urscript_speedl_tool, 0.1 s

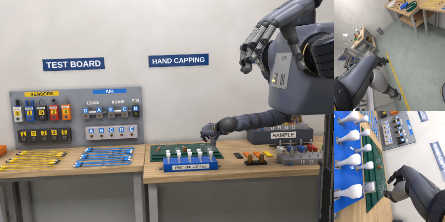R 198 413 1468, 15 75 65, -78 -31 54, 11, tips 15 28 124, 15 65 125, 6 44 74, -10 40 66, -21 39 59. L 220 19 631, 0 100 0, 100 0 4, 96, tips 15 12 123, 21 -106 124, 4 -106 125, -13 -107 122, -28 -104 102. Base. Camera 505, -1 17 99, 100 4 0

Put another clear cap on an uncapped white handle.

speedl(in_tool([-0.057, 0.059, 0.097, 0.32, 0.50, 0.47]), a=5) # right
rq_move(227) # right
set_thumb([0.000, 0.000, 0.000]) # right
set_index([0.000, 0.000, 0.000]) # right
set_middle([0.000, 0.000, 0.000]) # right
set_ring([0.000, 0.000, 0.000]) # right
set_little([0.000, 0.000, 0.000]) # right
speedl(in_tool([0.000, 0.000, 0.000, 0.00, 0.00, 0.00]), a=5) # left
rq_move(0) # left
set_thumb([0.000, 0.000, 0.000]) # left
set_index([0.000, 0.000, 0.000]) # left
set_middle([0.000, 0.000, 0.000]) # left
set_ring([0.000, 0.000, 0.000]) # left
set_little([0.000, 0.000, 0.000]) # left
set_base([0.000, 0.000, 0.00])
